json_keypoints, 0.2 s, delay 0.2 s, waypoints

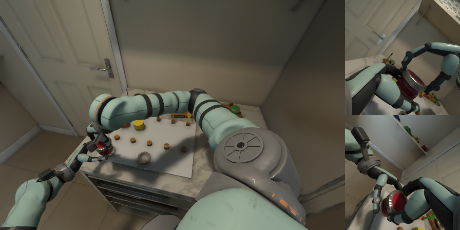R 437 -123 182, -1 -1 -100, 97 23 -2, 52, tips 14 7 104, 18 72 105, 3 71 106. L 439 -122 148, -50 -86 -3, -86 50 0, 68, tips 13 1 105, 18 -80 105, 3 -80 105. Base. Head -48 41. Camera 74 -64 588, 48 -56 -68, -74 -67 3
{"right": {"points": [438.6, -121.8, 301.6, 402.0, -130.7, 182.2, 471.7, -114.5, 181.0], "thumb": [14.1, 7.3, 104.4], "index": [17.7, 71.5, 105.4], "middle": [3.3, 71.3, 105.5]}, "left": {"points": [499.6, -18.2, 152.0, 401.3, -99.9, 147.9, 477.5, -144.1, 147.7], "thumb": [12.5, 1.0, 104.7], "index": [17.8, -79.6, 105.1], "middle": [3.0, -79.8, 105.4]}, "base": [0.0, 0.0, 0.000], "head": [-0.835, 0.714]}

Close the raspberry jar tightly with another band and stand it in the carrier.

{"right": {"points": [437.5, -123.0, 302.2, 423.3, -148.2, 182.4, 450.9, -98.9, 182.0], "thumb": [14.4, 30.1, 100.8], "index": [17.0, 58.4, 104.1], "middle": [4.1, 64.1, 104.0]}, "left": {"points": [499.9, -18.3, 151.4, 401.5, -99.9, 147.3, 477.8, -144.2, 147.3], "thumb": [12.6, 0.8, 104.7], "index": [17.7, -79.6, 104.8], "middle": [3.1, -80.1, 105.1]}, "base": [0.0, -0.1, 0.000], "head": [-0.825, 0.711]}
